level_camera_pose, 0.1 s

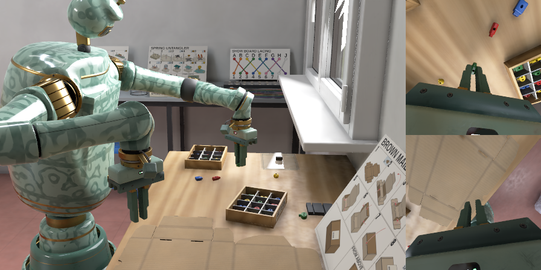R -145 446 882, 0 100 0, -76 0 -65, 12. L 121 521 1412, 1 100 0, -59 0 81, 11. Base. Camera 574, 0 29 96, 100 1 0
R464611470500600500424500435012 L530630603501600500441500581011 B500500500

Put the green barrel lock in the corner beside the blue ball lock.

L527626609500600500423500564009
